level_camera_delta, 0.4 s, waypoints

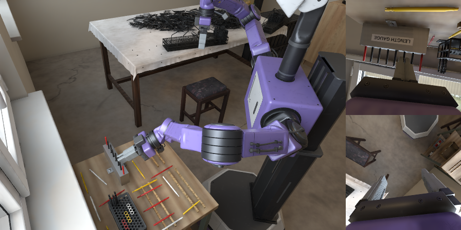R 161 453 1064, 0 100 0, -16 0 -99, 94. L -158 696 547, -84 44 -31, 35 -1 -94, 4. Camera 789, 3 65 76, 100 -4 0

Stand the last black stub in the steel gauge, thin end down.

R500500500 L500501500500500500510
